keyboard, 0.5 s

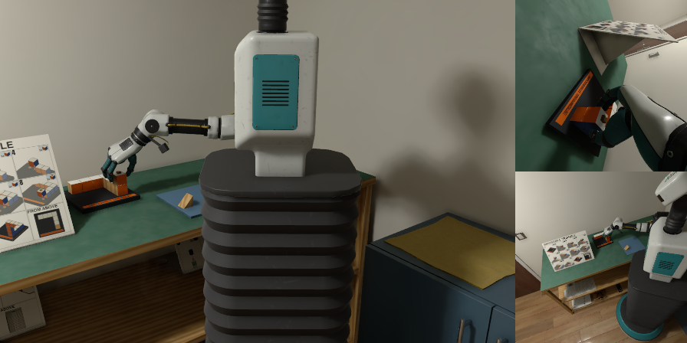R -456 554 1585, -30 89 34, -75 0 -66, 47, tips 15 16 124, 24 78 125, 7 78 125, -10 41 63, -22 39 56. Base. Camera 639, 0 32 95, 100 -1 0

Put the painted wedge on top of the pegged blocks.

> d31 r33 s25 k2 q15 l5 little 0 -1 1
